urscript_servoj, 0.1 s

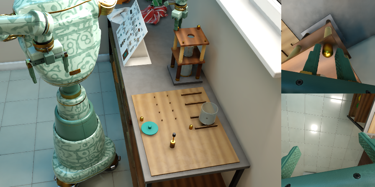R joints 132 35 -106 93 -99 119 -165, 430 -180 577, 1 -1 -100, 0 100 -1, 110. L joints 57 127 -87 97 130 -74 10, 102 677 333, 0 0 -100, -40 92 0, 28. Torso joints 488. Base. Camera 1303 -361 1314, -59 39 -70, 53 85 3
servoj([2.3016, 0.6157, -1.8514, 1.6280, -1.7200, 2.0752, -2.8826]) # right
rq_move(0) # right
servoj([0.9942, 2.2119, -1.5183, 1.6943, 2.2653, -1.2902, 0.1789]) # left
rq_move(190) # left
set_torso([0.488])
set_base([0.000, 0.000, 0.0000])

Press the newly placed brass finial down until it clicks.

servoj([0.9771, 2.2314, -1.4748, 1.6948, 2.2998, -1.3302, 0.1846]) # left
